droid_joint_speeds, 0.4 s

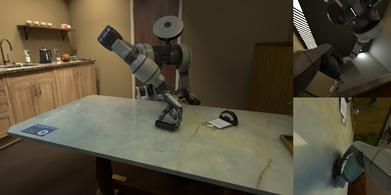R joints -24 134 31 126 19 -67 63, 736 -314 26, 37 -65 -67, 87 50 0, 66, tips 21 -2 155, 21 114 156, 9 56 78. L joints 9 24 -15 131 144 -52 -112, 367 -15 63, 27 -96 -2, 0 2 -100, 0, tips 22 -49 152, 30 -67 155, 8 -68 154. Torso joints 273. Camera 1542 -823 447, -87 40 -28, 42 91 0

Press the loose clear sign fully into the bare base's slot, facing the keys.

[-0.05, -0.05, 0.07, 0.00, -0.01, -0.02, -0.07, 0.57, 0.000, 0.000, 0.000, 0.000, 0.000, 0.000, 0.000, 0.000, 0.000, 0.01, 0.00, 0.00, 0.02, 0.00, 0.02, 0.01, 1.00, 0.000, 0.000, 0.000, 0.000, 0.000, 0.000, 0.000, 0.000, 0.000, -0.008]
